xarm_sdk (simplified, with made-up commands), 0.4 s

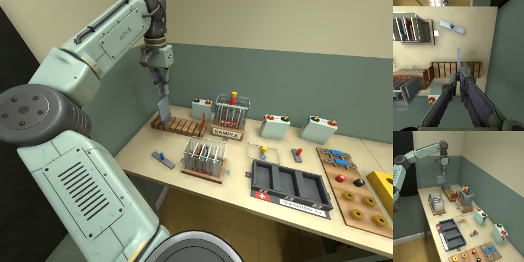R 753 102 249, 5 -1 -100, 34 94 1, 6. Base. Head -2 42. Camera 240 -3 497, 74 -3 -67, -3 -100 0
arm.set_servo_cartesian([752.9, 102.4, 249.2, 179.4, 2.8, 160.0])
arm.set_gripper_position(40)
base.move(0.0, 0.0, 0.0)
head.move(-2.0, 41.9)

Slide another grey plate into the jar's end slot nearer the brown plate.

arm.set_servo_cartesian([676.7, 48.2, 250.1, 179.8, 4.4, 160.1])
arm.set_gripper_position(0)
base.move(-0.1, 0.1, 0.0)
